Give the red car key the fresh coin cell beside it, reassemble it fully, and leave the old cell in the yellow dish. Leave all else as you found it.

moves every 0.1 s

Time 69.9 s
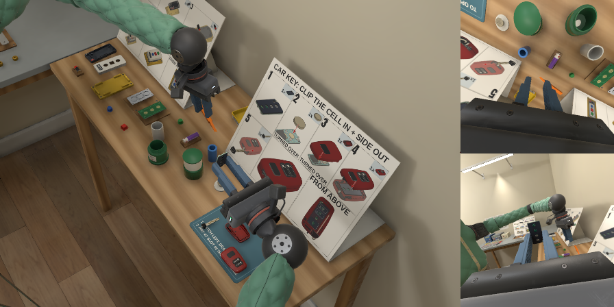C550 R496714424444482581582503558022e466773281 L484753496514599500424511564025e369690564

L490498450498478505500e529494483
L503501451498474505500e538496477
L513502455498473505504e544499472
L519502457498472505500e546501469
L522504460498472504500e545502467
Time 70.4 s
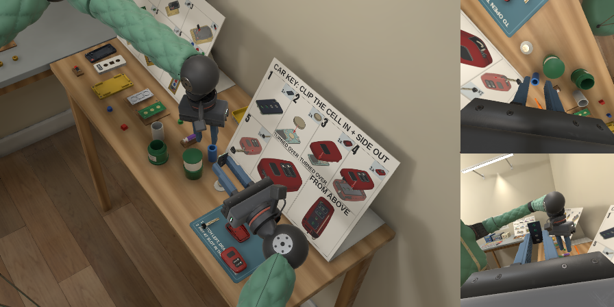C550 R496714424444482581581503558022e466773281 L489754472504600501402504521029e386687553

L523507462499472504500e543504466
L519514469499477503500e536509471
L512523478499485502500e526516480
L506530490499492501500e517519488
L501534497
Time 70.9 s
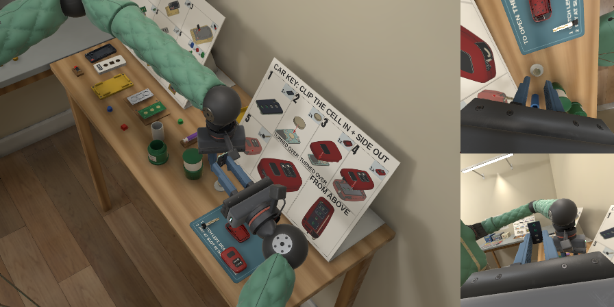C550 R496714424444482581582503558022e466773281 L497765460499600500400499491029e401690541

L499525501500499499500
L498512500
hold
hold
hold
L499499501
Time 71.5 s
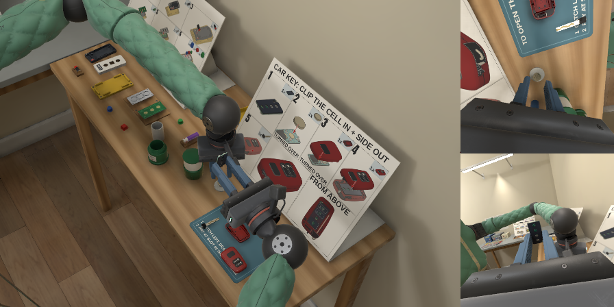C550 R496714423444482581582503558022e466773281 L496771459500600500400500491029e402694541

hold
hold
hold
L499505499
L499512498
L498514498
